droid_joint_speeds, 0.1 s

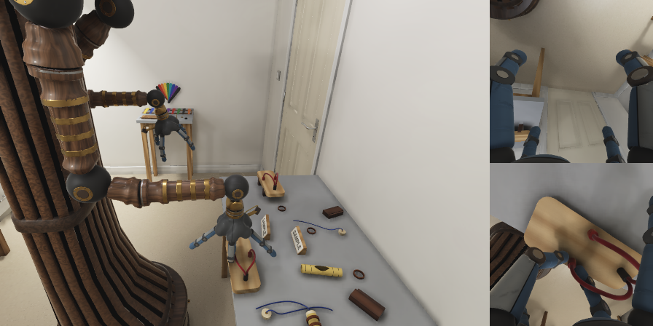R joints 14 -7 -15 98 -2 -91 103, 485 -220 39, 0 0 -100, -22 -98 0, 20, tips 0 -20 179, 146 0 157, 0 20 179, -146 0 158. L joints -8 -51 21 140 2 -76 -32, 239 425 190, 23 26 -94, -87 48 -8, 195, tips 0 110 179, 110 0 179, 0 -110 179, -110 0 179. Torso joints 605. Base. Camera 380 -902 757, 16 88 -45, 99 -15 6

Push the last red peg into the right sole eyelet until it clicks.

[0.00, 0.00, 0.00, 0.00, 0.00, 0.00, 0.00, 0.92, 0.000, 0.026, 0.000, 0.000, 0.000, 0.000, 0.000, -0.023, 0.001, 0.000, 0.000, 0.000, 0.00, 0.00, 0.00, 0.00, 0.00, 0.00, 0.00, 0.00, 0.000, 0.000, 0.000, 0.000, 0.000, 0.000, 0.000, 0.000, 0.000, 0.000, 0.000, 0.000, 0.000, 0.000, 0.000, 0.00]
